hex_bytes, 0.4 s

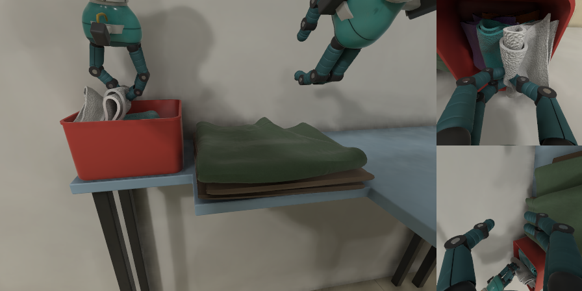R 145 -10 365, -12 43 89, 7 90 -43, 50, tips 0 -34 145, 12 33 147, -12 33 147. L -189 57 416, -13 95 27, -99 -9 -14, 2, tips 0 8 144, 12 -14 144, -12 -9 147. Base. Head -8 23. Camera 980, 0 39 92, 100 0 0

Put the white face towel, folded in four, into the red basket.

80080080080080080099E80080080080080080080080080080670A80F82C8337F5FFF800800800800800800800800800800800800800800
